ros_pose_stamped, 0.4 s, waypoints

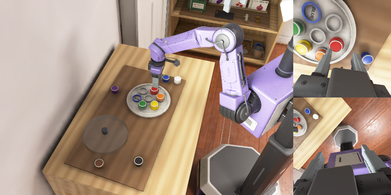R 359 6 450, 0 0 -100, 0 -100 0, 94. L 475 322 83, 0 1 -100, 59 -80 0, 50. Base. Camera -292 965 1096, 53 -40 -75, -60 -80 0
right_pose: {position: {x: 0.3588, y: 0.0055, z: 0.4504}, orientation: {x: 1.000, y: 0.000, z: 0.000, w: 0.000}}
right_gripper: {position: 0.0940}
left_pose: {position: {x: 0.4749, y: 0.3216, z: 0.0830}, orientation: {x: -0.950, y: -0.313, z: 0.000, w: 0.003}}
left_gripper: {position: 0.0496}
base: {forward: 0.0000, left: 0.0000, turn_left: 0.000}

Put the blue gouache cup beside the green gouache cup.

right_pose: {position: {x: 0.3589, y: 0.0054, z: 0.4505}, orientation: {x: 1.000, y: 0.000, z: 0.000, w: 0.000}}
left_pose: {position: {x: 0.5064, y: 0.2375, z: 0.0657}, orientation: {x: -0.950, y: -0.312, z: -0.001, w: -0.001}}
